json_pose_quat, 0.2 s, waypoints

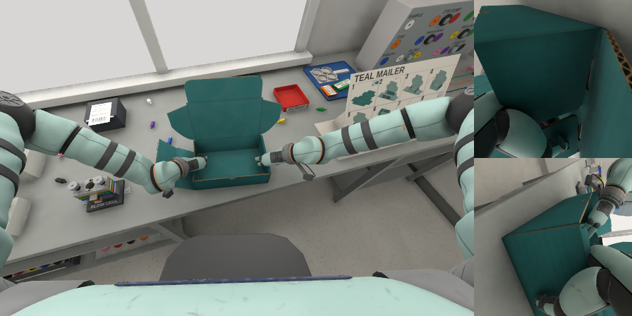R 432 -110 27, 47 11 -87, -12 99 6, 5, tips 14 31 104, 18 49 104, 3 49 104. L 450 132 30, 74 17 -65, -18 98 6, 0, tips 13 -32 103, 17 -41 104, 5 -41 103. Base. Head -1 55. Camera 92 -2 597, 53 -1 -85, -3 -100 0
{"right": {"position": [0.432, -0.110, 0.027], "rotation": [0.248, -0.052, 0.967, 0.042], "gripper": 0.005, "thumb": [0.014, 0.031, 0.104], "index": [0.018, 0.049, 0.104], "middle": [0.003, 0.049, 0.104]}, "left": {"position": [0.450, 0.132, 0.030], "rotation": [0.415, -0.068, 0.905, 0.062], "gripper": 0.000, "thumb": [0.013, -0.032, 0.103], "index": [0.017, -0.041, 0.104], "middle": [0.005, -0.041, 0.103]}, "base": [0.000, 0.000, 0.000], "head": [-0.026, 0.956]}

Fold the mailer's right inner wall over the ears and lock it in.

{"right": {"position": [0.432, -0.110, 0.019], "rotation": [0.269, -0.058, 0.960, 0.055], "gripper": 0.000, "thumb": [0.013, 0.045, 0.099], "index": [0.017, 0.047, 0.103], "middle": [0.003, 0.046, 0.102]}, "left": {"position": [0.450, 0.132, 0.027], "rotation": [0.422, -0.069, 0.902, 0.064], "thumb": [0.019, -0.066, 0.082], "index": [0.015, -0.017, 0.088], "middle": [0.004, -0.032, 0.097]}, "base": [0.000, 0.000, -0.001], "head": [-0.028, 0.950]}
